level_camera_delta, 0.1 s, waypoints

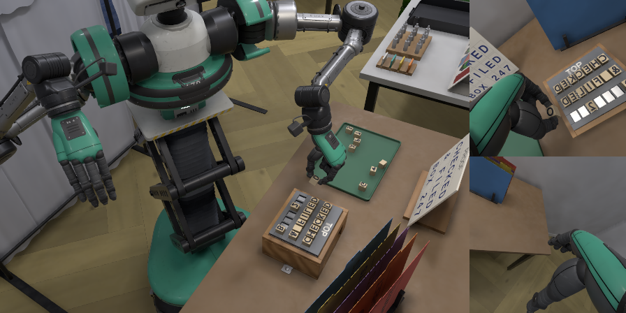R -291 589 561, 0 100 -1, 48 0 -88, 96, tips 15 -12 123, 21 106 124, 4 106 125, -13 107 122, -28 104 102. L 172 801 733, -28 96 5, -79 -25 56, 7, tips 15 -31 124, 16 -61 125, 7 -45 63, -10 -43 56, -22 -42 51. Base. Camera 954, -3 70 72, 100 5 0

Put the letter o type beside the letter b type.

R501500500501500500500t500500500i500500500m500500500r500500500 L439500430497498497493t501488496i502512496m500501501r500500500l500500500 B500500500
